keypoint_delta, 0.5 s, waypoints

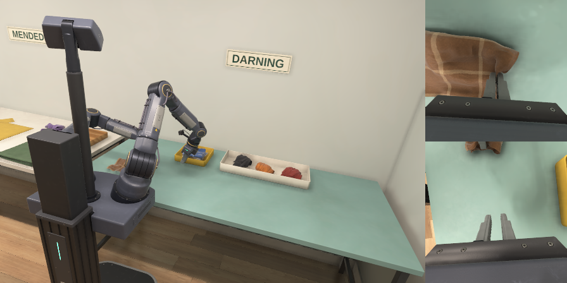R -111 720 1369, -35 93 13, 33 0 94, 18. L -349 841 1424, 1 100 0, 94 -1 -35, 3. Base. Camera 861, 3 40 92, 100 -8 0

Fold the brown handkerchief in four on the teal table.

R500500500 L480470507527496490519501493 B500500500
